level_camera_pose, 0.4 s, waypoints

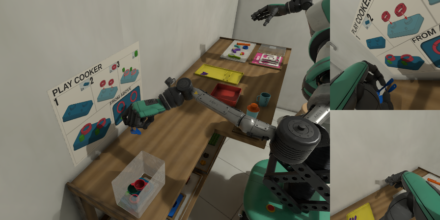R 507 344 1279, -76 64 -13, -25 -10 96, 96, tips 15 -12 123, 21 106 124, 4 106 125, -13 107 122, -28 104 102. L -110 507 582, -42 89 -17, 87 45 20, 7, tips 18 -31 107, 18 -61 108, 7 -45 65, -10 -43 57, -21 -41 52. Base. Camera 650, 0 60 80, 100 0 0
R627586570424564487475490596096t500500500i500500500m500500500r500500500l500500500 L472627395458589483587545520007t500500500i500500500m500500500r500500500l500500500 B500500500

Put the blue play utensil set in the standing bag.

L475627377485597482579523557000t499498499i501506497
